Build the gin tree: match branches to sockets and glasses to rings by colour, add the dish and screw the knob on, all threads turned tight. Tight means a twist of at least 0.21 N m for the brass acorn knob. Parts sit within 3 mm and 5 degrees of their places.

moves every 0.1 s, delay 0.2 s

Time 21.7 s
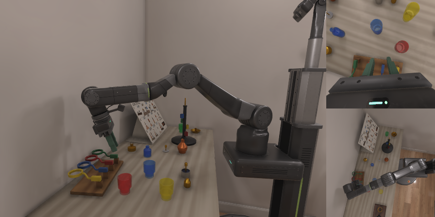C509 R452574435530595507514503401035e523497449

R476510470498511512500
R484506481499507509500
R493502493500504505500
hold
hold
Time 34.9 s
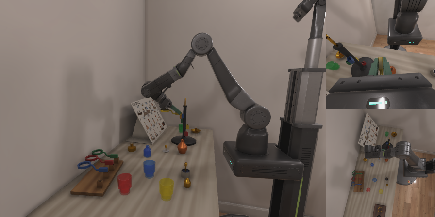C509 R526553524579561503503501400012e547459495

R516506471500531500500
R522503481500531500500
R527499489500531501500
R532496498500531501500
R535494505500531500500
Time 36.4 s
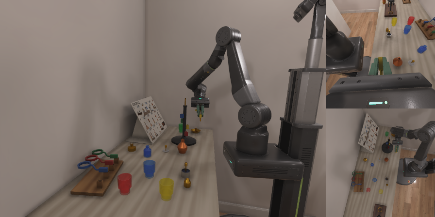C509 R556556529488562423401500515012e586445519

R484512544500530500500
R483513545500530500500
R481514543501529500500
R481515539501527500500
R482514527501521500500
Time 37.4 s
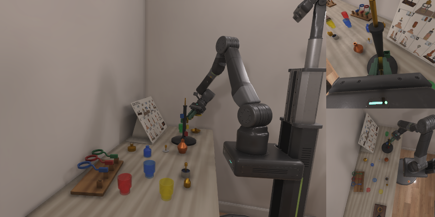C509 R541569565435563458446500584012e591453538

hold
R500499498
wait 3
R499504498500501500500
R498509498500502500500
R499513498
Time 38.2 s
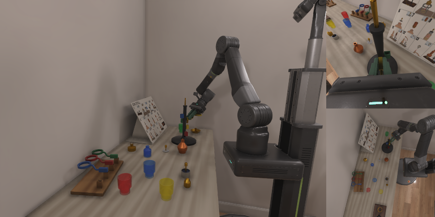C509 R541568565435563458446500584012e591453538

R500515499
R501513499
R500512498
R500506498
hold
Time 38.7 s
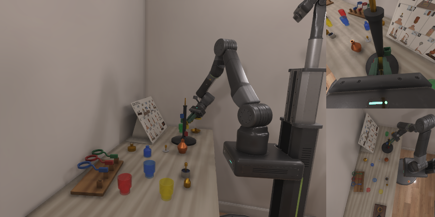C509 R541575564434563459447500585012e589456542

hold
R500501498499500499518
hold
hold
hold
R500499499
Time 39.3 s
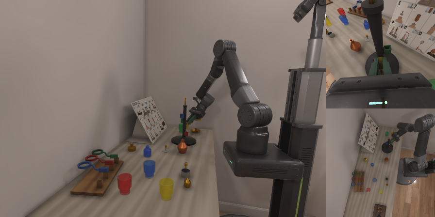C509 R541577564434563459447500585018e589457544

hold
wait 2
R503486501
R507473501501498500506
R519472491501492500500
R530479477501485499500
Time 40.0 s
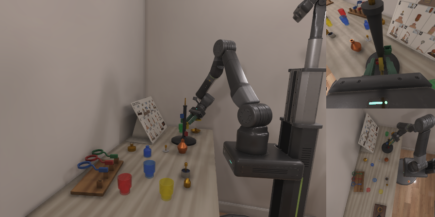C509 R541575564434563459447501585030e589456542

R533491465502479498500
R528502456502476498500
R515505449502476498500
R501502446503477498500
R491500446503478498500
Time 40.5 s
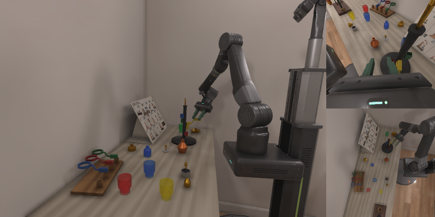C509 R555567550450566443425500566036e593449533

R485499448502480498500
R481498451502482499500
R477498453502483500500
R474499455502483500500
R471499458501483500500
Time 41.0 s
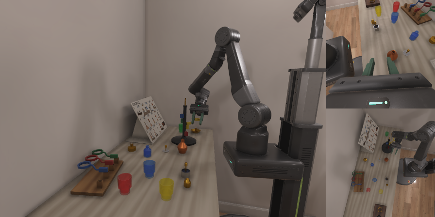C509 R548567522478570432405500531036e584446518

R468500461501483500500
R466500462501483500500
R464501464501483500500
R463501466501483501500
R461502468500484501500
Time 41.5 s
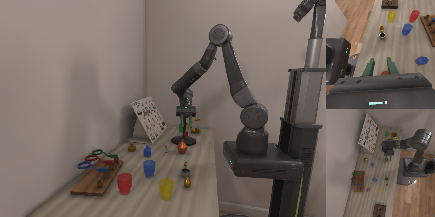C509 R531567500502573431400501498036e571447506

R461502470500484500500
R460502472500484500500
R459502472500484501500
R459502472500484501500
R460502473500483501500
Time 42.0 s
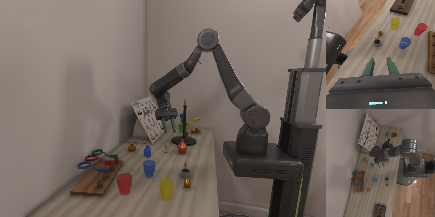C509 R509568483524573436406501466036e553455496

R460503473500484501500
R461503475500485501500
R469502480500488501500
R479501486500491501500
R490500493
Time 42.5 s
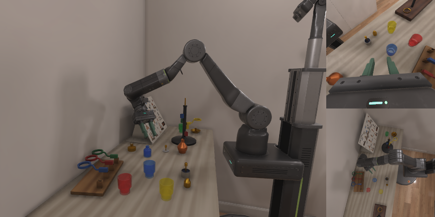C509 R485570469541574447421500439036e535470485

R497500498500499500500
hold
hold
hold
hold
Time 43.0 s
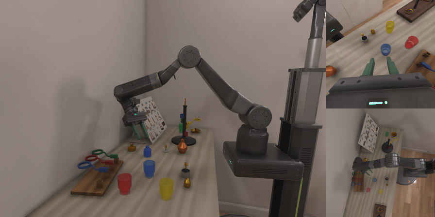C509 R479570466546574451426500432036e530476482

R502499501
R502499502
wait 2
R501499500
hold
B499496500
B497484500
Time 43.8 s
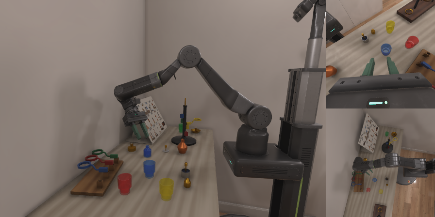C509 R479570466546574451426500432036e530475482

B495469500
B494462500
B494465500
B496478500
hold
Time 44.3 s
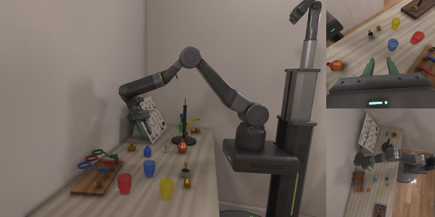C509 R482570480545574451426500432036e533475494

hold
hold
hold
hold
hold
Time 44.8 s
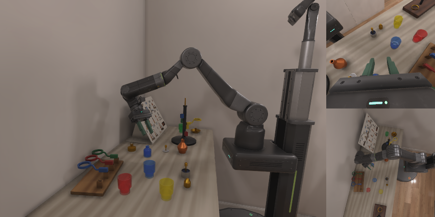C509 R483570482546574451426500432036e534475499

hold
R493504493500495500500
R484509485500488500500
R477513477501482502500
R474513471503479505500
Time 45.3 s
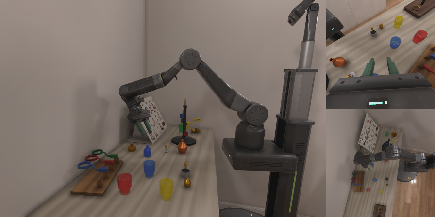C509 R481571481548574453430500428036e533477498

R474511467505478510500
R474508466507478514500
R469505468507480518500
R461504471505482520500
R457502475504483520500
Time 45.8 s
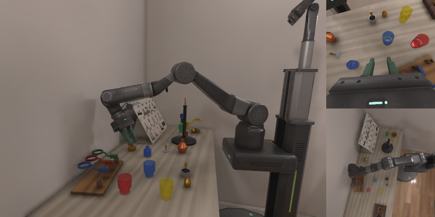C509 R465577464548586482464500407036e524493481

R458501479503484519500
R466501483502488516500
R476500489501492511500
R487499495500496506500
hold
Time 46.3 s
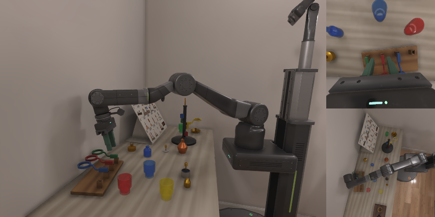C509 R444579452521598499492500400036e522506468

hold
hold
hold
R501511501
R501523501
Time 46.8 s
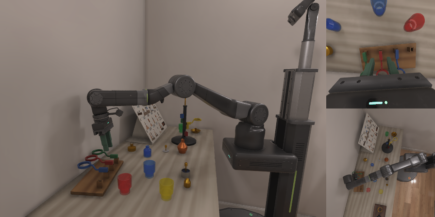C509 R442579452518598499494500400036e522508467

R501530501500500501500
R501529501
R502525501
R501520501
R501510501
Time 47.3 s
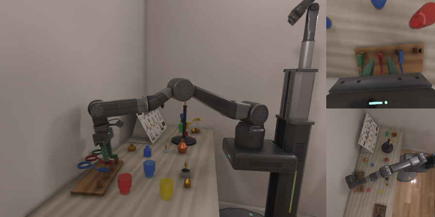C509 R442592452518598499494500400036e521511466

hold
hold
R501499501500500500464
hold
hold
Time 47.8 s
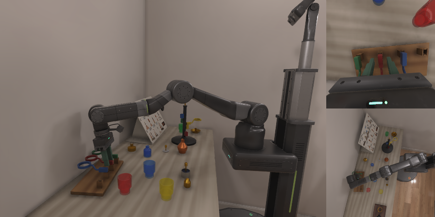C509 R442596452517598499494500400036e520514466

hold
hold
hold
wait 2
R501485501
R503472502499499500500
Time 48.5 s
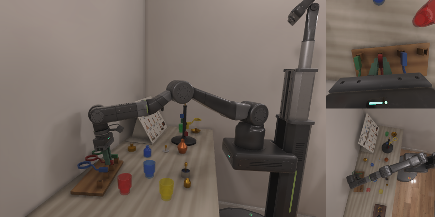C509 R442597452517598499494500400012e520514466

R513467511499498500500
R524471521500497500500
R532477529500495500500
R537484533500494500500
R539489534500494500500
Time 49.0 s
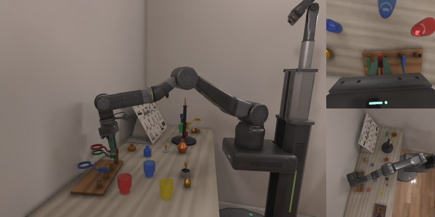C509 R449583457517599499498500400012e525499469

R540490534501494500500
R540491536501493500500
R539491536500493500500
R538490537500494500500
R537489538500494500500
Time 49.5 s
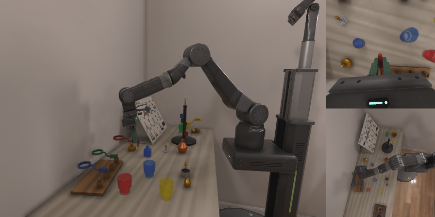C509 R471578476517599501510500401012e539474478

R536488539500493500500
R534488540501493500500
R532486541501493500500
R530485541500493500500
R528483543500493500500
